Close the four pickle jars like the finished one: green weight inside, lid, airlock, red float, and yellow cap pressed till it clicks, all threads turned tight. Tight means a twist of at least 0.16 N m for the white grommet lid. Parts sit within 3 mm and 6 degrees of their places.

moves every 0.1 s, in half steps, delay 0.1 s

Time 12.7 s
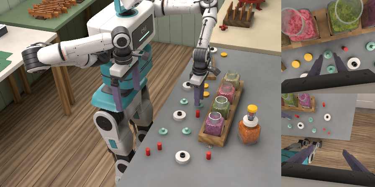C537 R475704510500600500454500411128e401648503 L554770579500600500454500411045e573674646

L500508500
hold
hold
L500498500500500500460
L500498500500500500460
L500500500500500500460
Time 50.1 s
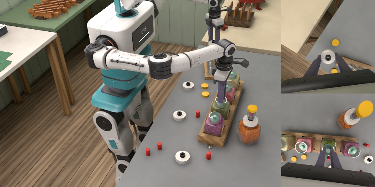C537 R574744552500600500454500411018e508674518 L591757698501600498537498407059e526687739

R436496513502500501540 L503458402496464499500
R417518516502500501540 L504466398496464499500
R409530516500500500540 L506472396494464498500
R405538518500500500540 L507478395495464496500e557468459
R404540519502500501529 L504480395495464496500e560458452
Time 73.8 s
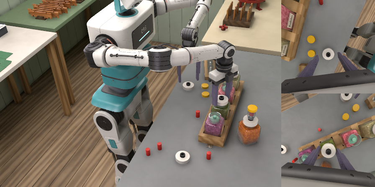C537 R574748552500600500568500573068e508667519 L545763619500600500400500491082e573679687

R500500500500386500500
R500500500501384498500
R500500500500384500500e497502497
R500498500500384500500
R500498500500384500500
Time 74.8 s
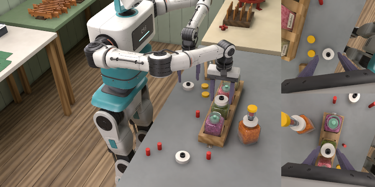C537 R574747552500600500401500515068e507672518 L545763619500600500400500491082e573679687

R500500500500386500500
R500498500500384500500
R500498500500402500460
R500500500500448500460
R500502500500484500460
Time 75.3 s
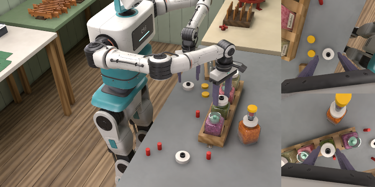C537 R574747552500600500429500430068e507674517 L545763619500600500400500491082e573679687

hold
R500500500500500500460
R498500499500502500490
R500500500500518500490
R500500500500562500490e500488503
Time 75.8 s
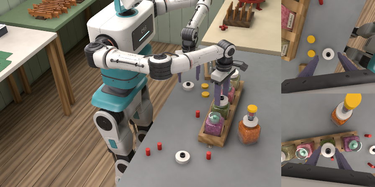C537 R574747552500600500434500425058e507674517 L545763619500600500400500491082e573679687

R500500500500600500500
R498500499500612500500
R498500499500614500500
R498500499500614500500
R498500499500614500500
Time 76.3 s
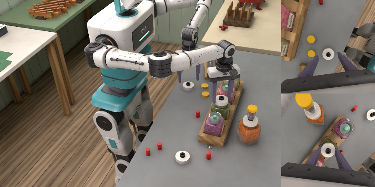C537 R574747552500600500400500500058e507672518 L545763619500600500400500491082e573679687

R498500499500614500500
R498500499500614500500
R498500499502614501500
R497500500502614501500e502486504
R497502500499614502500
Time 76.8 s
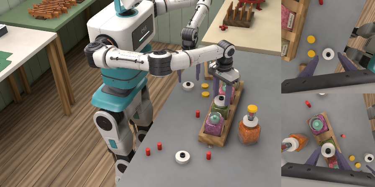C537 R574747552500600500452500588058e507670518 L545763619500600500400500491082e573679687

R497502500499614502500
R497500500502614501500
R497500500502614501500
R497500500500614500500
R499500502500604500500
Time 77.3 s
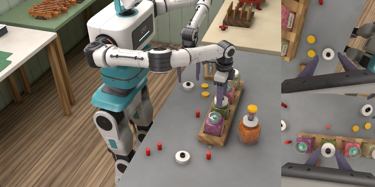C537 R574747552500600500554500584058e508667519 L545764619500600500400500491082e573679686

R499500502502580501500
R499500502502560501500
R499500502500554500500
R499500502500552500500
R499500502500552500500
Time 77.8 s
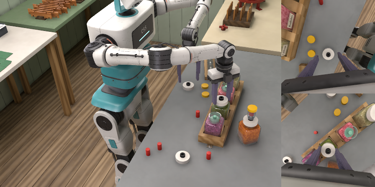C537 R574748552500600500598500522058e508665520 L545763619500600500400500491082e573679686

R499500502500552500500
R500500500500498500500
hold
hold
hold
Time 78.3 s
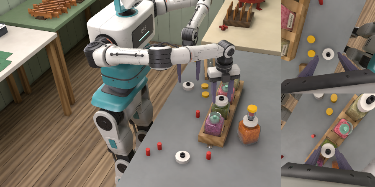C537 R574748552500600500600500509058e508665520 L545763619500600500400500491082e573679687

hold
R500500497500516500500
R500500497500534500500
R498500499500540500500
R498500499500542500500
R498500499500532500500
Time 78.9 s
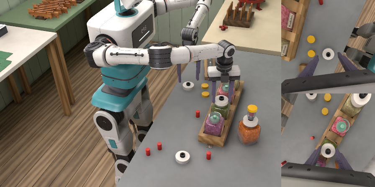C537 R574748552500600500600500493059e508665520 L545763619500600500400500491082e573679687

hold
hold
L499516502
L500532503
L500542503
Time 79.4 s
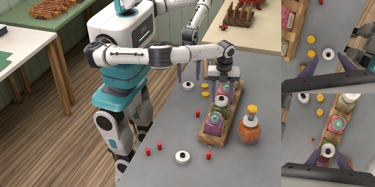C537 R574748552500600500598500481058e508664520 L545765619500600500400500491082e573680686

L499544502
L498534499
R499500502500504500516 L500518500500500500460
L500506500500500500460
L500500500500500500460
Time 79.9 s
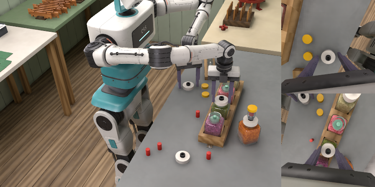C537 R574748552500600500598500480058e508664520 L545774619500600500400500491082e573685685

L500500500
L500500500500500500460
L500500500500500500490
R501498498 L500498500500500500490
R500488500 L500482500500500500490
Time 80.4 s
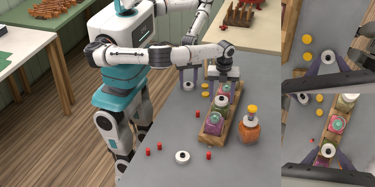C537 R574748552500600500598500479074e508664521 L545774619500600500400500491058e573685685

R500476500 L503466497500496500500
R500464500 L512458486499474502500
R495458496500496500500 L522456474500448503500e504478493
R481464479500474500500 L536454462499422504500e503474487
R463472454500448500508 L542452455498406506500
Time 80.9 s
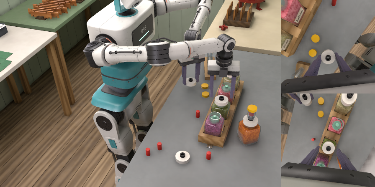C537 R573739552501600500598499483074e507661520 L549764615499600499407499465058e573681685

R447488436500424500500 L545452449496398505500
R438502428500406500500 L546454447495398503500
R434512424500398503500 L549456447494398500500e504482480
R435516422500398503500 L549456447494396500500e504480474
R437518424499398502500 L549458447493396502500e502478470
